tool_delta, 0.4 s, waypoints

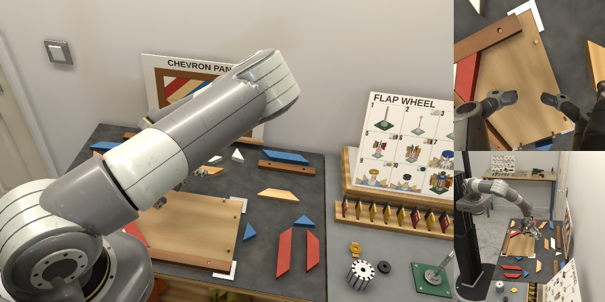R -148 878 728, 2 100 3, 60 -4 80, 40, tips 0 -33 158, 30 124 157, 0 30 160, -30 125 157. Base. Camera 1794, 2 69 73, 100 -3 0

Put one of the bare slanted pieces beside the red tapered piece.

R489649508497502458499t500500500i500500500m500500500r500500500 B500500500
